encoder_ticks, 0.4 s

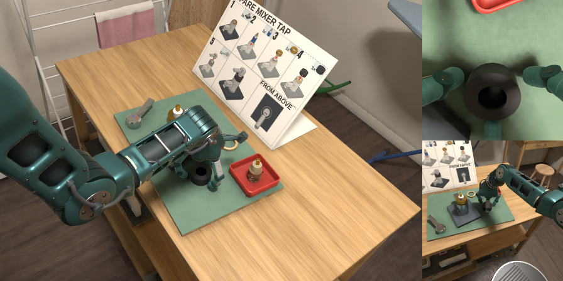R joints 4 10 77 19 -51 149, 500 -4 36, 0 0 -100, -94 -33 0, 67, tips 0 -41 153, 37 21 153, -36 21 153. Torso joints 830. Base. Camera 24 -325 778, 57 36 -73, 62 -78 9
2097,2164,2923,2266,1466,3747,67,0,-41,153,37,21,153,-36,21,153,830,0,0,2048

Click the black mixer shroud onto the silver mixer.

2098,2168,2904,2272,1480,3737,50,0,-31,153,29,17,153,-28,16,153,830,0,0,2048
